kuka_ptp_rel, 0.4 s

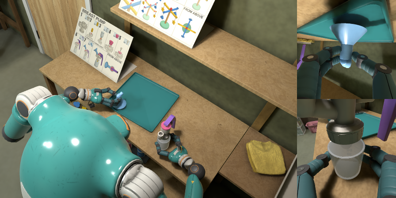R joints 5 39 -16 111 -81 50 -161, 362 -108 44, 28 91 -31, 96 -29 0, 55, tips 0 -36 145, 12 36 147, -12 37 146. L joints -11 30 2 127 -116 41 57, 394 220 73, 75 -55 -37, 58 81 -4, 17, tips 0 17 144, 12 -17 146, -12 -18 147. Torso joints 475. Base. Camera -212 -392 1176, 51 35 -79, 62 -78 6

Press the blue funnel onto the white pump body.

R: PTP_REL {A1 -0.04, A2 0.00, A3 0.05, A4 -0.04, A5 0.10, A6 0.04, A7 -0.10}
R: GRIP(40.1)
L: PTP_REL {A1 12.23, A2 12.60, A3 1.51, A4 -4.92, A5 23.72, A6 18.01, A7 8.58}
L: GRIP(2.4)
